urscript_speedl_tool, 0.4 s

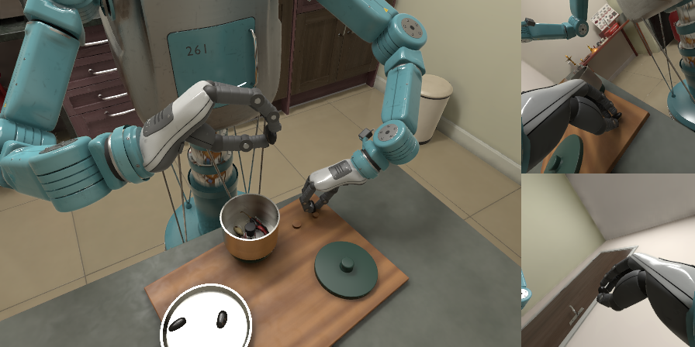R 4 254 330, 91 39 14, 38 -92 13, 13, tips 15 34 124, 23 61 125, 6 61 125. L 124 598 506, -20 98 0, 94 19 28, 6, tips 15 -36 124, 24 -58 125, 6 -58 126. Base. Camera 633, 0 70 71, 100 0 0

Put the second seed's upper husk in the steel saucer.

speedl(in_tool([0.000, 0.000, 0.000, 0.00, 0.00, 0.00]), a=5) # right
rq_move(255) # right
set_thumb([0.000, 0.000, 0.000]) # right
set_index([0.000, 0.000, 0.000]) # right
set_middle([0.000, 0.000, 0.000]) # right
speedl(in_tool([0.011, 0.000, -0.007, 0.00, 0.00, 0.00]), a=5) # left
rq_move(255) # left
set_thumb([0.000, 0.000, 0.000]) # left
set_index([0.000, 0.000, 0.000]) # left
set_middle([0.000, 0.000, 0.000]) # left
set_base([0.000, 0.000, 0.000])
